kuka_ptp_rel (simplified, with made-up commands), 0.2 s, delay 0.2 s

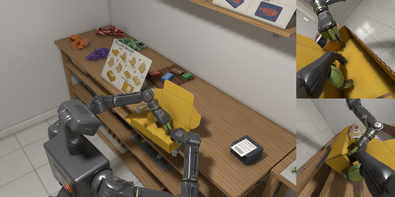R joints 63 42 -46 95 93 -69 -53, 538 -129 881, 37 15 -92, 1 99 17, 5, tips 13 37 124, 24 58 124, 6 58 126, -10 44 56, -22 41 51. L joints 82 22 -70 70 98 -70 -47, 568 20 858, 14 -1 -99, -3 100 -1, 60, tips 14 -11 124, 22 -86 125, 6 -85 125, -10 -41 65, -21 -39 59. Torso joints 267. Base. Camera -303 -823 2022, 53 59 -61, 74 -67 0

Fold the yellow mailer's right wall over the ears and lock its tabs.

R: PTP_REL {A1 -1.95, A2 0.50, A3 1.45, A4 -0.22, A5 1.88, A6 1.61, A7 -1.58}
R: GRIP(0.0)
L: GRIP(60.7)
